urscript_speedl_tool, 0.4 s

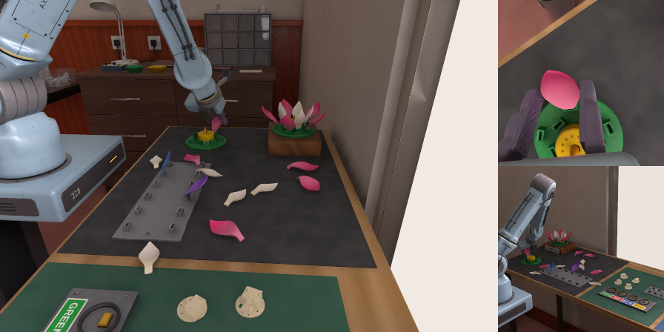R -75 274 851, 28 81 52, 90 -3 -43, 39. Camera 324, 0 44 90, 100 0 0

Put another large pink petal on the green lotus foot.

speedl(in_tool([0.000, 0.004, 0.000, 0.00, 0.00, 0.00]), a=5)
rq_move(108)
